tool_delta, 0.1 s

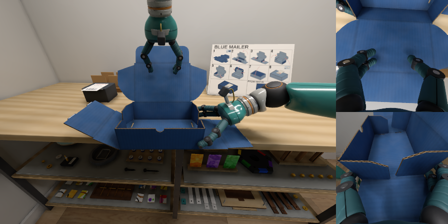R 89 223 296, -88 47 0, 2 4 100, 126, tips 0 -83 140, 12 89 137, -12 81 142. L -18 63 422, 1 93 37, -100 1 0, 69, tips 0 44 145, 12 -43 147, -12 -43 146. Base. Head 0 30. Camera 247, 0 50 87, 100 0 0

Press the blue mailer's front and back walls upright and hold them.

R498498501501500500500t500518507i500492504m500470509 L491500517500500500501t500500500i500499500m500500500 B500500500
